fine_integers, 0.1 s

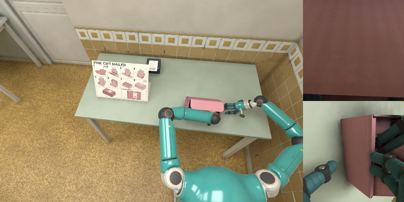R 571 -147 70, 6 68 -74, 6 73 68, 50, tips 0 -34 145, 12 33 146, -12 33 146. L 592 -28 41, 65 -5 -76, 7 100 0, 14, tips 0 16 146, 12 -15 147, -12 -15 147. Base. Camera -15 303 1174, 51 6 -86, 6 -100 -3
57066,-14684,6998,1208,28959,11302,4979,0,-3387,14529,1152,3317,14647,-1151,3288,14622,59189,-2766,4053,912,24288,-327,1430,0,1616,14552,1152,-1549,14721,-1152,-1497,14701,0,0,0

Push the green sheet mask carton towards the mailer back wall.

57031,-14698,6355,1204,29107,11077,3495,0,-3391,14523,1151,2724,14575,-1152,2721,14578,58730,-2907,4365,949,24163,-222,1236,0,1623,14584,1151,-1165,14607,-1151,-1532,14713,2,-1,0
